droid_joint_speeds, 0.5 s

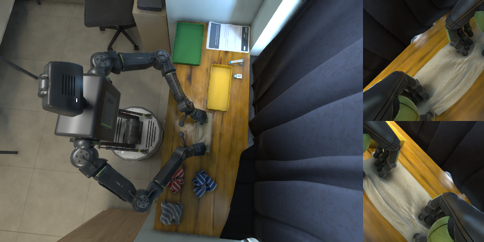R joints 75 37 -98 92 -136 47 -121, 563 -116 765, 2 5 -100, 96 28 3, 27, tips 15 25 124, 21 65 125, 4 68 125, -13 66 121, -28 67 110. L joints 63 26 -81 90 34 -61 58, 560 43 765, 3 -4 -100, -97 25 -4, 25, tips 14 -26 124, 21 -65 125, 4 -68 125, -13 -65 122, -27 -68 109. Torso joints 355. Base. Camera 467 -190 1922, -2 20 -98, 100 8 0

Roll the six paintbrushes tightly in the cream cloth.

[0.00, 0.01, -0.01, 0.02, 0.01, 0.02, 0.00, 0.66, 0.001, 0.004, -0.001, 0.000, 0.004, 0.000, 0.000, 0.000, 0.000, 0.000, 0.001, 0.000, 0.000, 0.000, 0.000, 0.00, 0.01, 0.00, 0.02, 0.02, -0.03, 0.00, 0.61, 0.002, 0.006, 0.000, 0.000, -0.006, 0.000, 0.000, -0.004, 0.000, 0.000, -0.006, 0.000, 0.000, -0.006, 0.000, 0.000, 0.000, 0.000, 0.000]
